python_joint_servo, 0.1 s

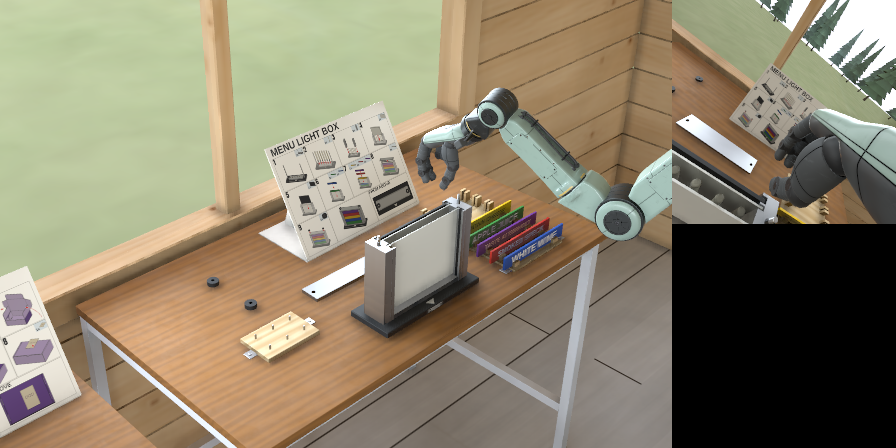R joints 55 30 98 -12 -88 15, 442 -564 267, 3 -8 -100, 27 -96 8, 25, tips 20 34 149, 31 78 150, 9 78 150, -13 48 79. Torso joints 775. Base. Camera 1550 1085 1344, -39 -76 -52, -89 46 -1
arm.servo_j([0.959, 0.524, 1.707, -0.218, -1.532, 0.263])
arm.gripper.move(0.025)
arm.move_thumb(0.020, 0.034, 0.149)
arm.move_index(0.031, 0.078, 0.150)
arm.move_middle(0.009, 0.078, 0.150)
arm.move_ring(-0.013, 0.048, 0.079)
torso.move(0.775)
base.move(0.000, 0.000, 0.000)

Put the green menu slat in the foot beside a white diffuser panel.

arm.servo_j([1.054, 0.496, 1.706, -0.161, -1.485, 0.192])
arm.move_thumb(0.019, 0.034, 0.149)
arm.move_index(0.031, 0.079, 0.150)
arm.move_ring(-0.013, 0.049, 0.079)
